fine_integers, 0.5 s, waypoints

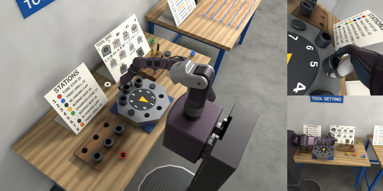R 540 -258 866, 0 0 -100, 50 87 0, 46, tips 13 11 104, 20 69 105, 5 69 105, -9 35 47, -18 35 43. Base. Camera -47 472 1997, 33 -52 -79, -84 -54 1
54002,-25774,86578,8067,30352,-9,4551,1256,1106,10450,1996,6913,10544,477,6920,10504,-867,3509,4735,-1822,3465,4274,0,0,0

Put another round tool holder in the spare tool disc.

53922,-25792,87926,8072,30358,20,5009,1279,775,10457,1993,7274,10560,479,7266,10532,-866,3425,4731,-1788,3467,4259,19,81,-2
